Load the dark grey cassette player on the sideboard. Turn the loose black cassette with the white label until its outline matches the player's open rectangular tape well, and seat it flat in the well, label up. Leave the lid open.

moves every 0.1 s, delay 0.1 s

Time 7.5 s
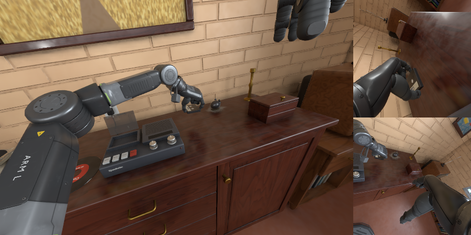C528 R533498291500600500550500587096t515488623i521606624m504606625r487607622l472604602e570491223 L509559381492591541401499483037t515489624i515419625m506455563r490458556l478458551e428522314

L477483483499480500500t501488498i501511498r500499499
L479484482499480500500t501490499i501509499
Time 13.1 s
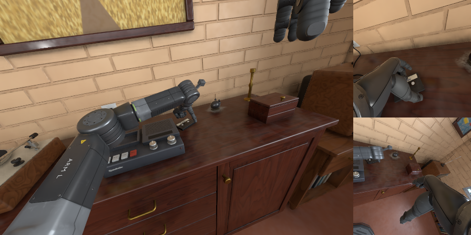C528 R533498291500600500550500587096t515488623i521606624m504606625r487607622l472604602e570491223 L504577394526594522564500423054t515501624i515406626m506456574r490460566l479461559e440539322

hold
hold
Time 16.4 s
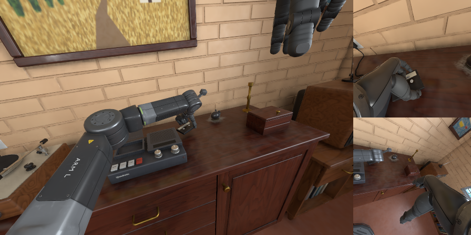C525 R537500297500600501550499586096t515488623i521606624m504606625r487607622l472604602e573496231 L509583400527594522564500423039t515490624i515417625m506455563r490459556l478459551e446541326

R503502502 L501504500
R502500499 L501499499
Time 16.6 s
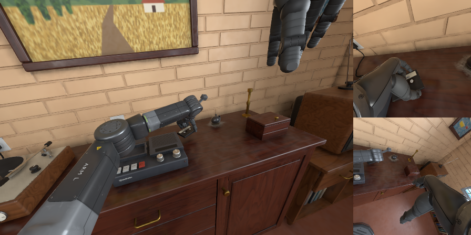C524 R539503300500600500550500586096t515488623i521606624m504606625r487607622l472604602e575498234 L510586402526594522564500423039t515490624i515416625m506455563r490458556l478459551e448547328

hold
L499496497500500500500
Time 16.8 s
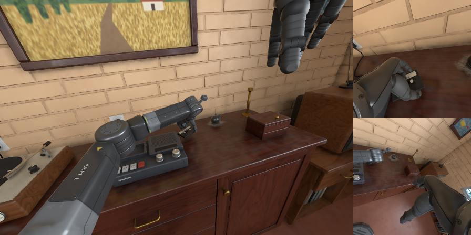C525 R539503299500600499550500586096t515488623i521606624m504606625r487607622l472604602e575498233 L510587401526594522564500423039t515490624i515416625m506455563r490457556l478458551e447547327

L499497498
L499488498
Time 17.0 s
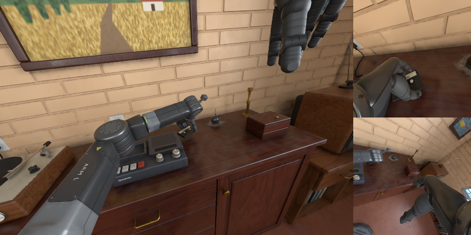C524 R538503299500600500550500586096t515488623i521606624m504606625r487607622l472604602e575498233 L510586401526594522564500423039t515490624i515416625m506455563r490457556l478458551e447547328

L499474497500501500500e501484497
L494461491501503500500e491473494
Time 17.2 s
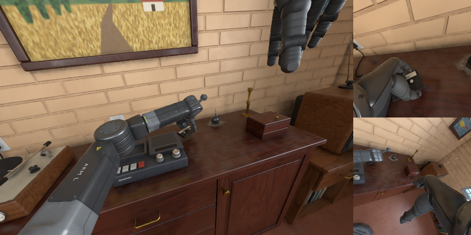C524 R538503299500600500550500586096t515488623i521606624m504606625r487607622l472604602e575498233 L510585401526594522564500423039t515490624i515416625m506455563r490457556l478458551e447547327

L486455484502505500500e478471492
L477459475502508500500
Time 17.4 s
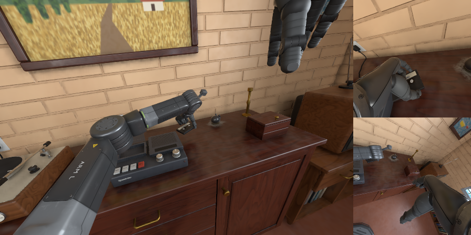C524 R539503299500600500550500586096t515488623i521606624m504606625r487607622l472604602e574498233 L509578400527594522563500422039t515490624i515416625m506455563r490457556l478458551e445541326

L471467467502509500500
L467476460502510499500
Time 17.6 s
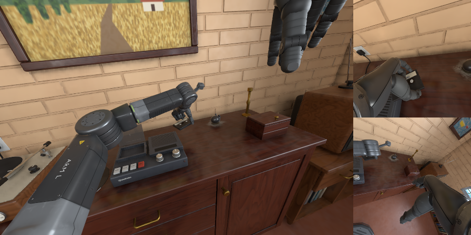C524 R538503299500600500550500586096t515488623i521606624m504606625r487607622l472604602e574498234 L505569396528593522559502419039t515490624i515416625m506455563r490457556l478458551e438536324

L466484456502509498500
L465491454502509498500e445511483
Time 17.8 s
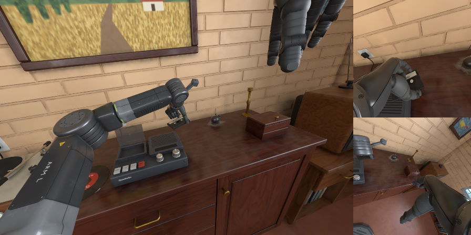C524 R538503299500600500550500586096t515488623i521606624m504606625r487607622l472604602e575498233 L498564388530593522553503415039t515490624i515416625m506455563r490457556l478458551e427535322

L464495454501508498500
L463498455501507497500
